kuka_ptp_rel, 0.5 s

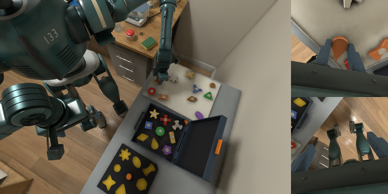R joints 101 14 -80 105 -76 99 -87, 353 10 293, 0 0 -100, 0 -100 0, 110. L joints 71 105 -108 132 68 -60 105, 220 415 38, 0 0 -100, 96 -29 0, 34. Torso joints 411. Base. Camera 517 155 731, -32 18 -93, 47 88 1

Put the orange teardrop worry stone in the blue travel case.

R: PTP_REL {A1 -0.01, A2 -0.05, A3 -0.03, A4 -0.11, A5 -0.01, A6 0.01, A7 -0.06}
L: PTP_REL {A1 2.16, A2 -10.70, A3 8.07, A4 -0.98, A5 5.26, A6 -9.30, A7 -10.65}
L: GRIP(0.0)
